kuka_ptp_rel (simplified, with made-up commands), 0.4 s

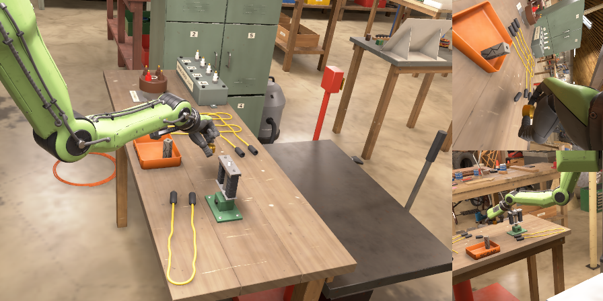R joints 16 1 75 -39 -51, 624 -195 96, 38 -48 -79, 78 62 0, 11, tips 18 28 107, 18 64 108, 6 45 65, -10 43 58. Torso joints 902. Base. Camera -194 -836 705, 70 51 -50, 64 -76 12

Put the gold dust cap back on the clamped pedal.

PTP_REL {A1 -5.03, A2 7.30, A3 17.48, A4 -13.10, A5 9.31}
GRIP(0.0)
SET_thumb({thumb_x 0.0, thumb_y 1.2, thumb_z -0.8})
SET_index({index_x 0.0, index_y -1.2, index_z -1.0})
SET_middle({middle_x 0.0, middle_y 0.1, middle_z -1.7})
SET_ring({ring_x 0.0, ring_y -0.1, ring_z -1.6})
